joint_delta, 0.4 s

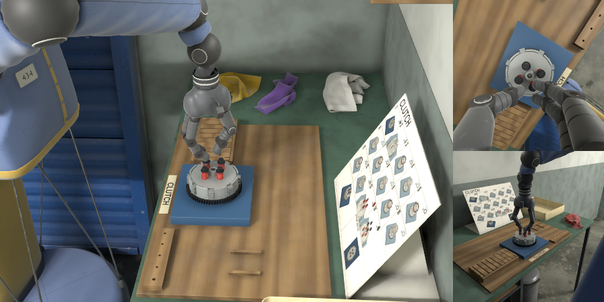R joints 126 28 -118 120 -66 22 -36, 644 -82 945, 0 0 -100, -82 -58 0, 12, tips 0 -18 177, 15 17 178, -15 17 178. Torso joints 553. Base. Camera 1049 -1318 1805, -23 80 -56, 96 26 -3

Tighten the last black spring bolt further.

R524491473513532508050501t500500500i500501500m500501500 B500500500
